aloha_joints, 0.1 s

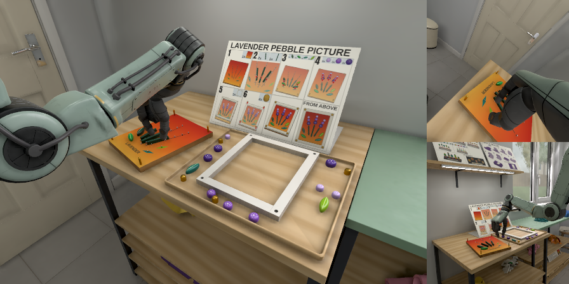R joints 14 12 93 39 -103 -82, 537 15 86, 0 1 -100, 21 98 1, 14, tips 20 32 149, 21 79 150, 8 53 89, -13 49 79. Torso joints 716. Base. Camera 50 -395 416, 77 37 -52, 40 -91 -6
[0.241, 0.217, 1.619, 0.675, -1.799, -1.435, 0.12, 0.020, 0.032, 0.149, 0.021, 0.079, 0.150, 0.008, 0.053, 0.089, -0.013, 0.049, 0.079, 0.716, 0.000, 0.000, 0.000]

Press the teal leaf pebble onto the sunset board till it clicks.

[0.323, 0.174, 1.678, 0.654, -1.758, -1.356, 0.13, 0.020, 0.031, 0.148, 0.021, 0.079, 0.150, 0.007, 0.053, 0.090, -0.013, 0.049, 0.080, 0.716, 0.000, 0.000, 0.000]
